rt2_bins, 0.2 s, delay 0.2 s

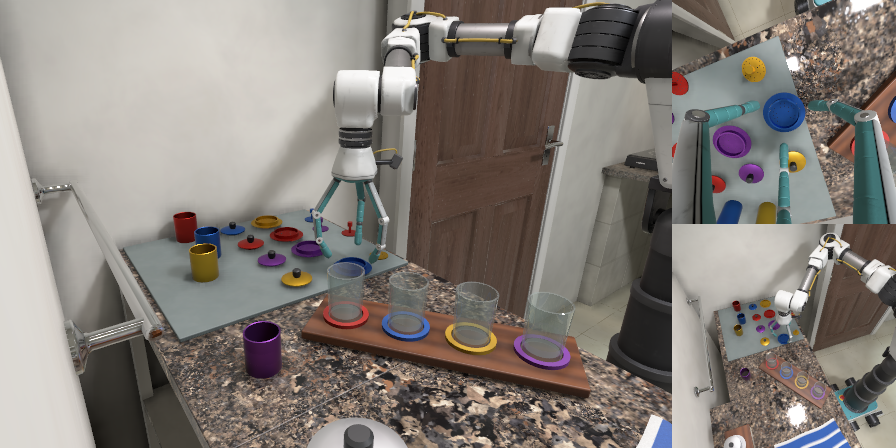R 449 -397 963, 0 0 -100, 77 64 0, 84, tips 0 -48 200, 42 24 200, -42 24 199. Base. Camera 929 217 1310, -54 -76 -35, -81 58 1

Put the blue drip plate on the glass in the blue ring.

0 128 128 120 128 128 128 132 128 128 128 128 128 128 128 128 128 128 128 128
